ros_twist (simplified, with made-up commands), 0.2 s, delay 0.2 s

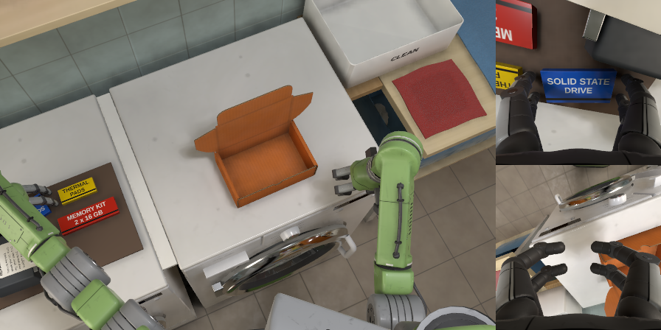R 479 -208 119, 14 11 -98, -3 99 10, 34, tips 19 -25 130, 18 25 130, -18 25 130, -18 -25 130. L 499 597 23, 0 0 -100, -51 86 0, 126, tips 18 73 146, 18 -73 147, -18 -73 147, -18 73 147. Base. Camera 89 81 1274, 37 -3 -93, -8 -100 0

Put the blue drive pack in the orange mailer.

right_twist: {linear: {x: 0.000, y: 0.000, z: 0.000}, angular: {x: 0.00, y: 0.00, z: 0.00}}
right_gripper: {position: 0.034}
right_thumb: {thumb_x: 0.000, thumb_y: 0.000, thumb_z: 0.000}
right_index: {index_x: 0.000, index_y: 0.000, index_z: 0.000}
right_middle: {middle_x: 0.000, middle_y: 0.000, middle_z: 0.000}
right_ring: {ring_x: 0.000, ring_y: 0.000, ring_z: 0.000}
left_twist: {linear: {x: 0.000, y: 0.000, z: 0.000}, angular: {x: 0.00, y: 0.00, z: 0.00}}
left_gripper: {position: 0.108}
left_thumb: {thumb_x: 0.000, thumb_y: -0.020, thumb_z: 0.000}
left_index: {index_x: 0.000, index_y: 0.022, index_z: 0.000}
left_middle: {middle_x: 0.000, middle_y: 0.025, middle_z: 0.000}
left_ring: {ring_x: 0.000, ring_y: -0.022, ring_z: 0.000}
cmd_vel: {linear: {x: 0.000, y: 0.000}, angular: {z: 0.00}}
